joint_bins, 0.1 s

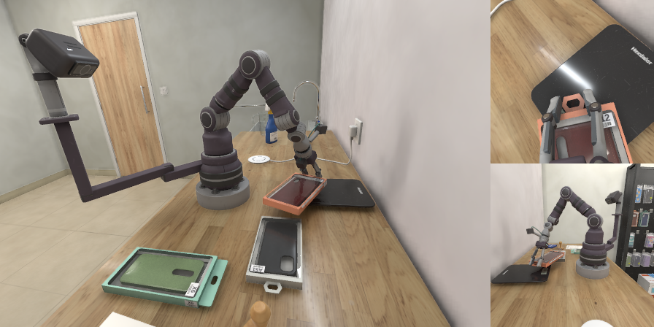R joints -17 42 6 117 -32 15 106, 175 215 976, -16 55 -82, 96 28 0, 31. Camera 573 -304 1260, -77 53 -35, 59 81 -7

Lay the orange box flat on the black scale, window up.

120 137 132 109 130 139 127 57
